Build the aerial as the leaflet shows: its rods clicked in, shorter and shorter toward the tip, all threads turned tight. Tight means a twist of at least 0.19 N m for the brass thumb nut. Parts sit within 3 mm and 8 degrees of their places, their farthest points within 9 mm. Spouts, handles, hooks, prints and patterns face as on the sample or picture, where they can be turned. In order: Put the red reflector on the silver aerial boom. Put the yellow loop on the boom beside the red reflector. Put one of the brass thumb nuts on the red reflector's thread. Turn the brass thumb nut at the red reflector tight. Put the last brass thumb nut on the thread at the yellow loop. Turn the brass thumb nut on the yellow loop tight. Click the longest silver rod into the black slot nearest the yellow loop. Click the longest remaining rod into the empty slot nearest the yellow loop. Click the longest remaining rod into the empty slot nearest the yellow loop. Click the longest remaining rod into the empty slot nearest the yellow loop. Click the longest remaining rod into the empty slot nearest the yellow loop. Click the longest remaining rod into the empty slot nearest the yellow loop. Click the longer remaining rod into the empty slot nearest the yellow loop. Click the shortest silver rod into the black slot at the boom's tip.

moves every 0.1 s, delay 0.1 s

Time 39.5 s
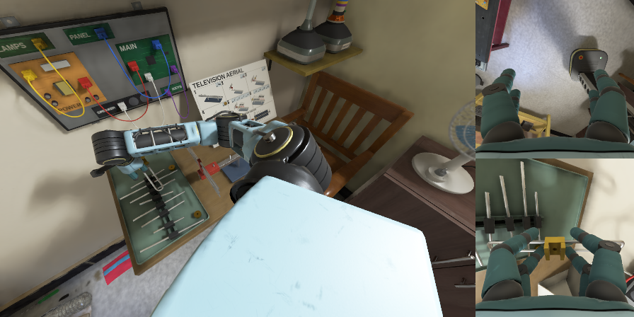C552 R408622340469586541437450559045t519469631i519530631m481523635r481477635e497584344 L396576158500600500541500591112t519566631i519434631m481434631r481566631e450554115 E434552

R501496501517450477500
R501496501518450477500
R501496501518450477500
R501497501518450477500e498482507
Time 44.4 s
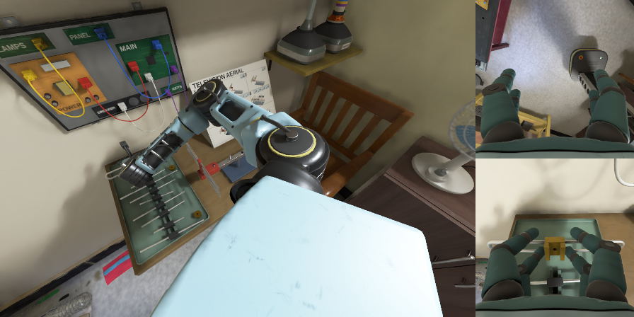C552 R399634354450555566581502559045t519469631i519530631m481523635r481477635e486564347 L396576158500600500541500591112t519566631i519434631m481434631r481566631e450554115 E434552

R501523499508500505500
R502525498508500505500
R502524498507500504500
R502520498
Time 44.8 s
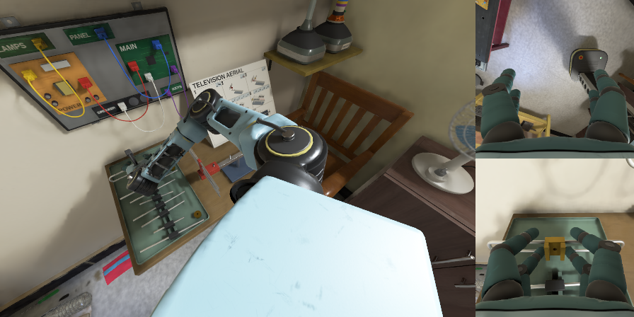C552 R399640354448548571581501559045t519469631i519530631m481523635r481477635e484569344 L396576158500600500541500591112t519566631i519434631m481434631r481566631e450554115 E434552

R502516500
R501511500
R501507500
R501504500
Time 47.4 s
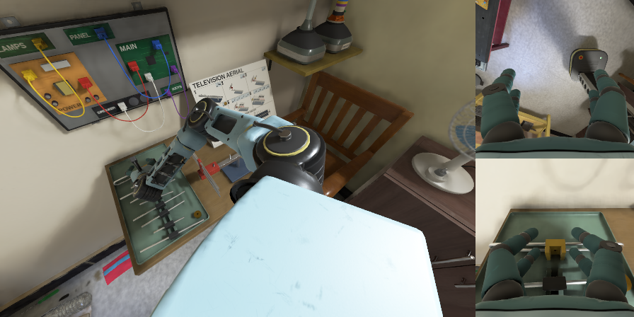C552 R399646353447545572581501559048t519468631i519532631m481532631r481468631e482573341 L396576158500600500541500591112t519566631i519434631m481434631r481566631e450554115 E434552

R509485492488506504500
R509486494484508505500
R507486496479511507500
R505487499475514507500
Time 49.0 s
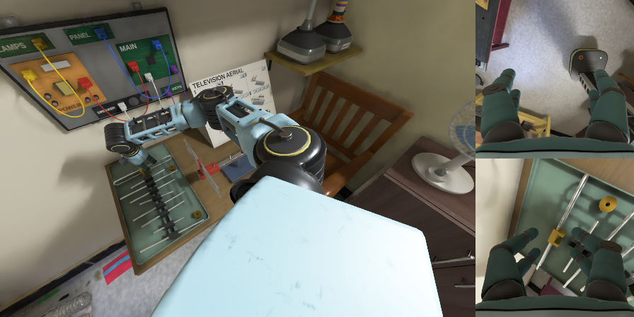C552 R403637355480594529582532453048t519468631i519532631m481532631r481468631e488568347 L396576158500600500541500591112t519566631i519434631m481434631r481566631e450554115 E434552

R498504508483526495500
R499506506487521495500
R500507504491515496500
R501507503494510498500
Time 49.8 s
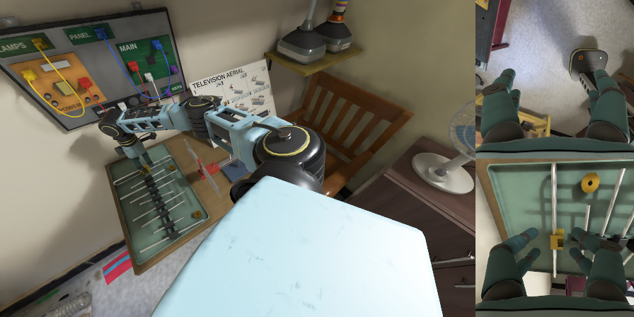C552 R402640358494599509558510419048t519468631i519532631m481532631r481468631e480570340 L396576158500600500541500591112t519566631i519434631m481434631r481566631e450554115 E434552

hold
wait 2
R500503502499500499500t500505500i500495500m500494500r500505500
R500507503498500499500
R499512503496499498500t500505500i500495500r500505500
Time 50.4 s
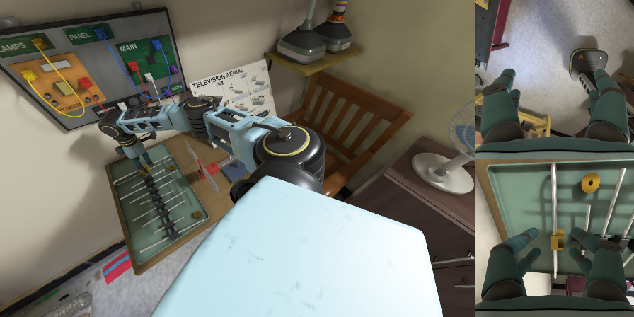C552 R402641358495600508558510419044t519471631i519530631m481530632r481470631e479570340 L396576158500600500541500591112t519566631i519434631m481434631r481566631e450554115 E434552

R500515503496499498500t500504500i500495500m500496500r500505500
R500517502t500507498i500488497m500488497r500512497
R501517502498500499500t500502500i500497500m500498500r500503500
R501514501t500508498i500488497m500487496r500512496
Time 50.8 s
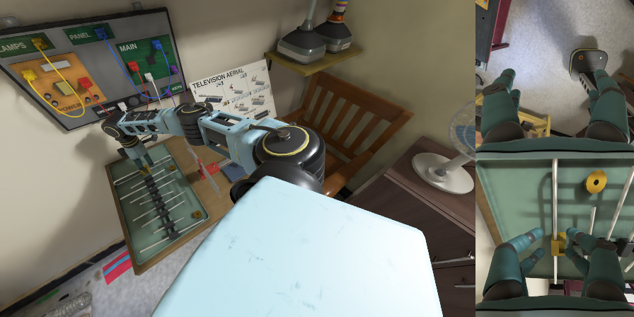C552 R402646359497600504558505419029t519477630i519522630m481522631r481478630e475572336 L396576158500600500541500591112t519566631i519434631m481434631r481566631e450554115 E434552

R501510500t500498501i500503501m500503501r500497501
hold
hold
hold
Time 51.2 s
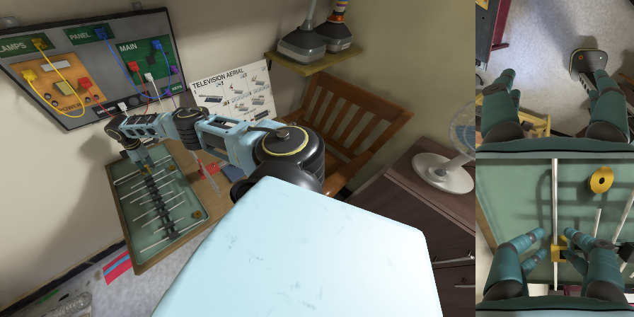C552 R402649359497600503558504419029t519477631i519522631m481521631r481478631e473573333 L396576158500600500541500591112t519566631i519434631m481434631r481566631e450554115 E434552

R502500500m500502500
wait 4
R502499500
hold
hold
hold
Rt500512500i500489500m500488500r500511500
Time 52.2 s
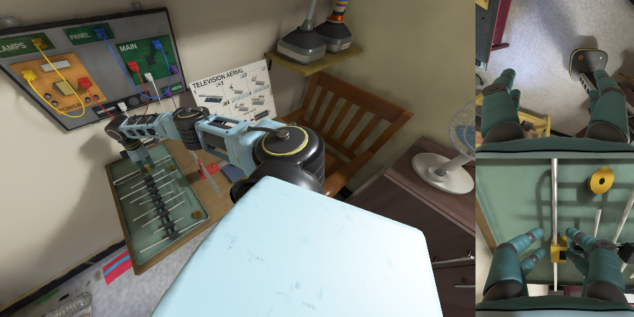C552 R402649359497600504558505419032t519476631i519524631m481524631r481476631e473574333 L396576158500600500541500591112t519566631i519434631m481434631r481566631e450554115 E434552

Rt500508498i500489497m500488497r500512497
Rt500504500i500497500m500496500r500504500
Rt500504500i500496500m500496500r500505500
Rt500503501
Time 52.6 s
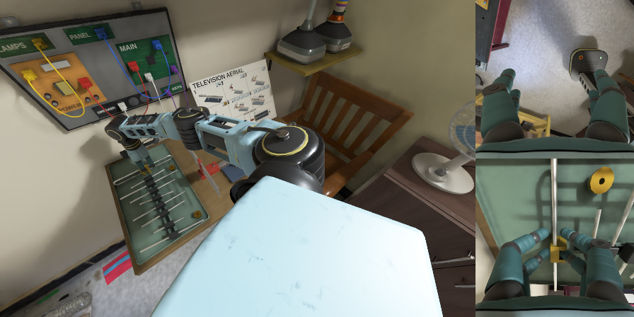C552 R402649359497600504558505419017t519483630i519516630m481516630r481485630e473574333 L396576158500600500541500591112t519566631i519434631m481434631r481566631e450554115 E434552

Rt500504501i500497501
Rt500504499i500495498m500494498r500506498
Rt500513493i500480490m500478489r500521489
Rt500501500i500499500m500498500r500501500
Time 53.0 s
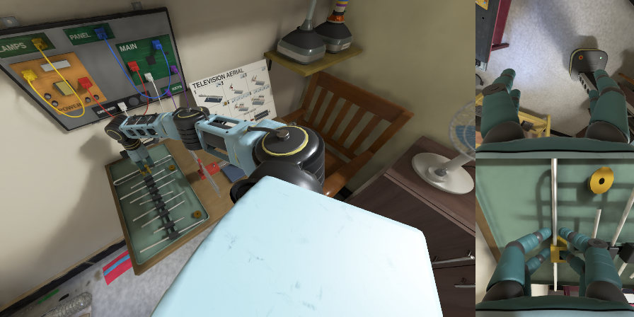C552 R402649359497600504558505419008t519488631i519512630m481514631r481487631e473574333 L396576158500600500541500591112t519566631i519434631m481434631r481566631e450554115 E434552

Rt500497502
Rt500499501i500500501m500495499r500505499
Rt500506497i500491496m500487494r500513494
Rt500499500i500501501m500498500r500502500
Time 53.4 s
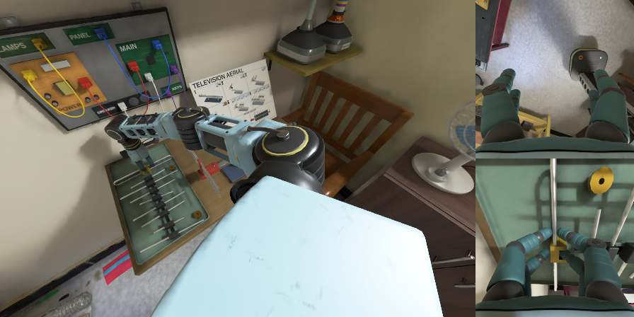C552 R402649359497600504558505419005t519489631i519510630m481514631r481487631e473574333 L396576158500600500541500591112t519566631i519434631m481434631r481566631e450554115 E434552

Ri500503502r500501500
Ri500504502
hold
Ri500501500m500497499r500503499
Rt500505500i500495500m500498499r500502499
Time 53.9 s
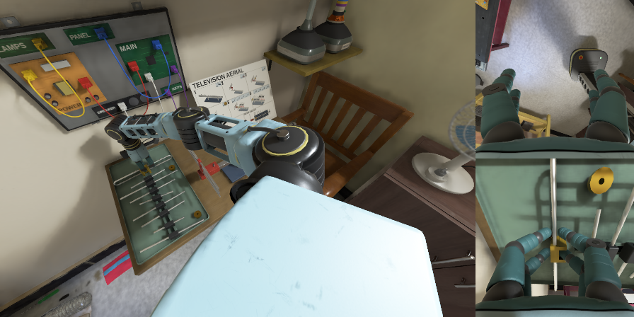C552 R402649359497600503558505419009t519488631i519512631m481514632r481486632e473574334 L396576158500600500541500591112t519566631i519434631m481434631r481566631e450554115 E434552

hold
Rt500505500i500495500r500501500
Rt500502499i500496498m500495498r500505498
Rt500514493i500479488m500477489r500523489
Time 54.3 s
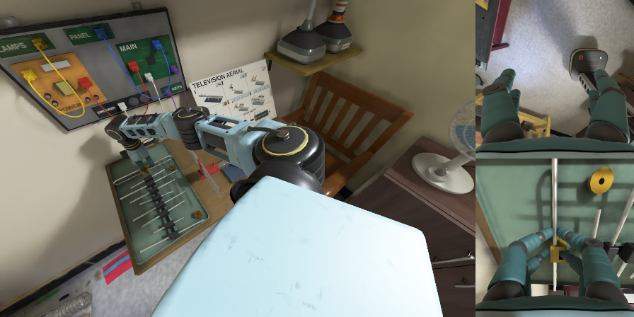C552 R402649359497600504558505419003t519491632i519510632m481514631r481486632e473574333 L396576158500600500541500591112t519566631i519434631m481434631r481566631e450554115 E434552

Rt500524485i500464474m500463476r500538475
Rt500529480i500459466m500457467r500543467
Rm500458467
Rt500526482
hold
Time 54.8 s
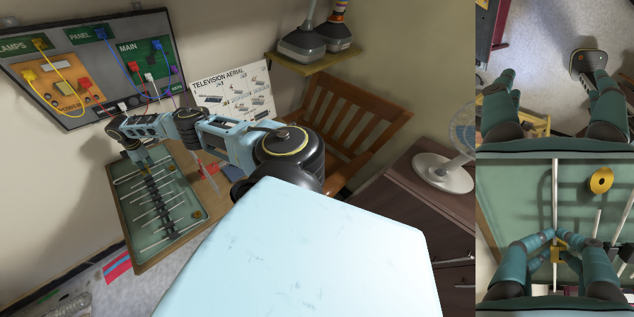C552 R402649359497600504558505419000t519493629i519508630m481512631r481488631e473574333 L396576158500600500541500591112t519566631i519434631m481434631r481566631e450554115 E434552

hold
R501495500502500501500
R501490501504500503500
R500487502510500507500
R500486504516500512500t500522486m500458466r500542466
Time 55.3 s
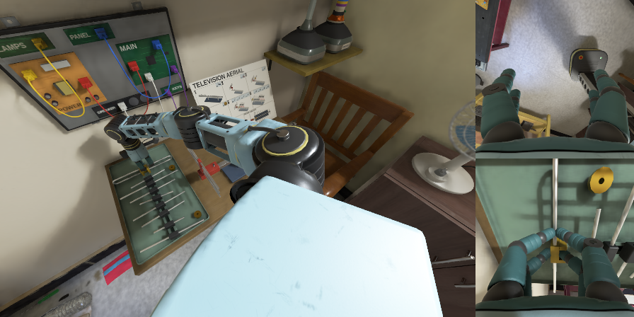C552 R402648359496600505558506419000t519496628i519506630m481512631r481488631e475573335 L396576158500600500541500591112t519566631i519434631m481434631r481566631e450554115 E434552

R499490504521500515500t500522485i500465470m500459467
R499492503523500517500r500542467
R499495502523500518500
R498497502523500518500
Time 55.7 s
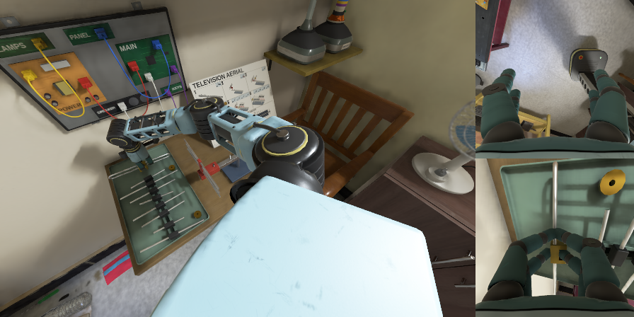C552 R401645361484595525556530423000t519497627i519504629m481511631r481488631e484572342 L396576158500600500541500591112t519566631i519434631m481434631r481566631e450554114 E434552

R497499503524500518500i500464469
R497501503524499518500
R498502503523499516500i500463468
R498503502521499515500
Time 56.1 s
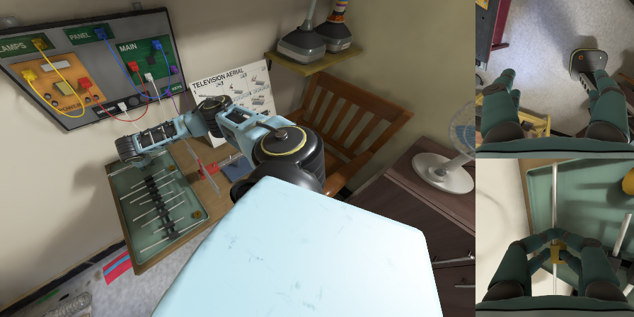C552 R399644363467581549547559434000t519497627i519505630m481511631r481488631e489574345 L396576158500600500541500591112t519566631i519434631m481434631r481566631e450554115 E434552

R498503502517500513500
R498503502514500511500
R499503501510500508500
R500503501508500506500
